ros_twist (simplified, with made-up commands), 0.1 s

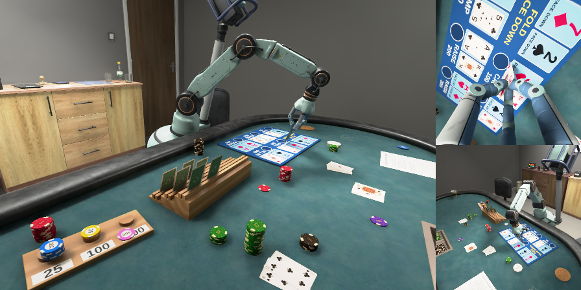R 445 232 857, -29 3 -96, 95 -7 -29, 0, tips 0 -9 146, 6 4 147, -7 4 147. Base. Camera 774 -858 1148, -55 76 -35, 80 60 5

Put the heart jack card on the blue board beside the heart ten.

twist: {linear: {x: 0.014, y: -0.002, z: -0.020}, angular: {x: 0.00, y: 0.00, z: 0.00}}
gripper: {position: 0.000}
thumb: {thumb_x: 0.000, thumb_y: 0.000, thumb_z: 0.000}
index: {index_x: 0.017, index_y: 0.002, index_z: 0.003}
middle: {middle_x: 0.000, middle_y: 0.000, middle_z: 0.000}
cmd_vel: {linear: {x: 0.000, y: 0.000}, angular: {z: 0.00}}
